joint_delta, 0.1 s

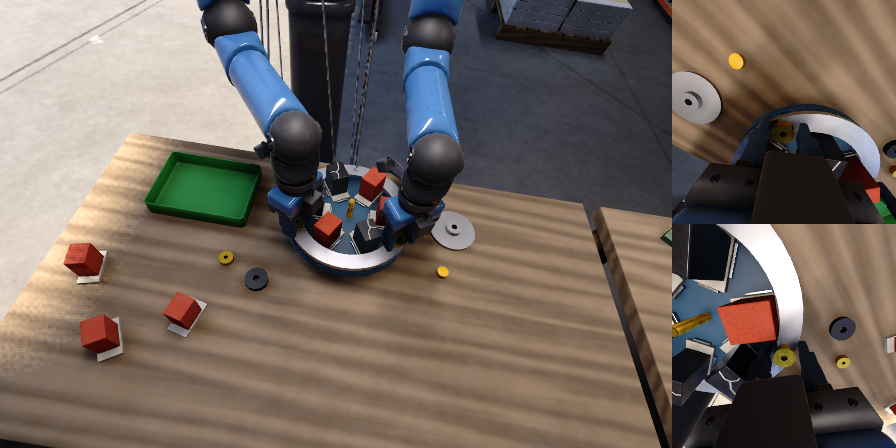R joints -23 9 88 0 -97 -29, 459 -52 96, 0 0 -100, 80 -60 0, 40. L joints -9 10 87 0 -97 29, 496 149 95, 0 0 -100, 35 -94 0, 40. Torso joints 825. Base. Camera 838 -37 673, -54 9 -83, 4 100 8

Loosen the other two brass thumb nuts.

R500500501501499800500 L501501498501500204500 B500500500
